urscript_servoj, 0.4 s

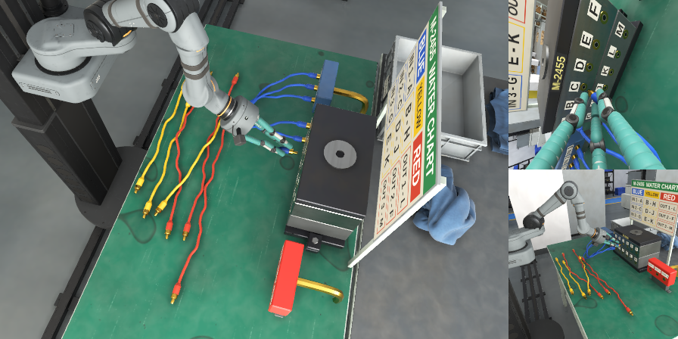R joints -23 45 48 127 -8 -59 -132, 717 -48 153, 82 0 -58, -29 -86 -41, 21. Torso joints 830. Base. Camera 717 -647 1081, -6 48 -88, 97 23 6
servoj([-0.4037, 0.7870, 0.8403, 2.2148, -0.1326, -1.0219, -2.2959])
rq_move(213)
set_torso([0.830])
set_base([0.000, 0.000, 0.0000])

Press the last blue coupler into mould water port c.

servoj([-0.4009, 0.7758, 0.8416, 2.1976, -0.1327, -1.0053, -2.2949])
rq_move(236)
set_base([0.000, 0.000, 0.0002])
